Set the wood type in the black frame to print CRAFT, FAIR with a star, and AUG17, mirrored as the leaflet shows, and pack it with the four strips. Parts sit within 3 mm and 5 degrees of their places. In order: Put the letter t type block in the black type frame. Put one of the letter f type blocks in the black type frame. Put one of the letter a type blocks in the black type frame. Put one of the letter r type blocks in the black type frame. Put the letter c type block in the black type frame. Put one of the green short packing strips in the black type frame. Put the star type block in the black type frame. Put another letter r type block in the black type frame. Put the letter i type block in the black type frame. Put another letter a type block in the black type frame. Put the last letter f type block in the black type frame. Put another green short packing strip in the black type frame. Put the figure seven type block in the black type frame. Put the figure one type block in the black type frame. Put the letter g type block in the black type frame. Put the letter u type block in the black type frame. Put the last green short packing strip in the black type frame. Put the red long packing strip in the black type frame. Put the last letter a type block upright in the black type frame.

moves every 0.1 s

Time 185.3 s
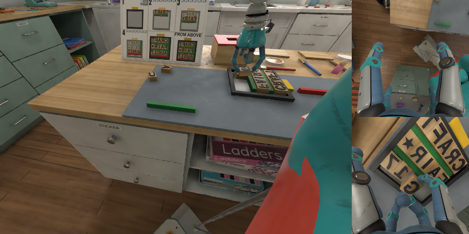C545 R563553366515599499481501402068t500402605i529500626m500483579r480500626e610470330 L419435294500600500573500568126t500573623i573500623m500427623r427500623e426414231 E458545

R499500500500501500500
R499504500
R500507500
R501510500
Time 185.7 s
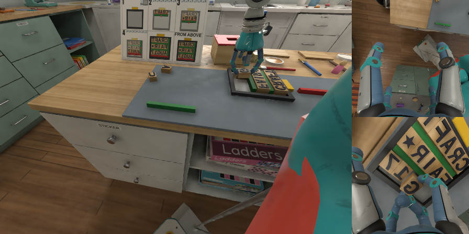C545 R563555366515599498480501402068t500402605i529500626m500483579r480500626e609472330 L419435294500600500573500568126t500573623i573500623m500427623r427500623e426414231 E458545

R502511500
R503509499
R503506499
R502503500
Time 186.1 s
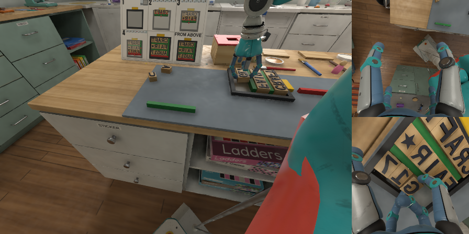C545 R564559366515599498480501402068t500402605i529500626m500483579r480500626e609475330 L419435294500600500573500568126t500573623i573500623m500427623r427500623e426414231 E458545

hold
R501499501
R501499502
hold
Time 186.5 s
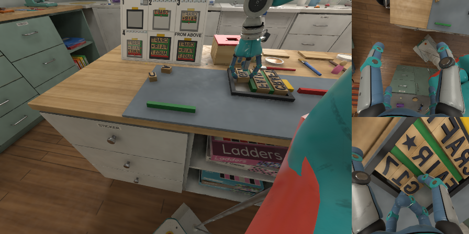C545 R564560366515599498480501402068t500402605i529500626m500483579r480500626e609475330 L419435294500600500573500568126t500573623i573500623m500427623r427500623e426414231 E458545

hold
Ri505500500r497500500
Ri508500500r492500500
Ri510500500r490500500
Ri505500500
